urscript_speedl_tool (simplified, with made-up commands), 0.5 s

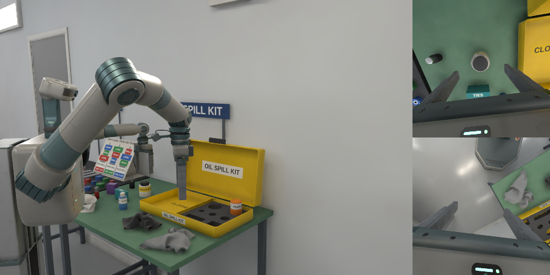R -94 375 1162, 0 100 0, -14 0 99, 128. L -392 532 2056, 0 100 0, 74 0 -67, 125. Base. Camera 697, 0 16 99, 100 1 0

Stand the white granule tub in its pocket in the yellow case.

right: speedl(in_tool([0.000, 0.000, 0.000, 0.00, 0.00, 0.00]), a=5)
right: rq_move(0)
left: speedl(in_tool([0.003, -0.003, 0.118, 0.00, 0.01, -0.01]), a=5)
left: rq_move(32)
set_base([0.000, 0.000, 0.000])
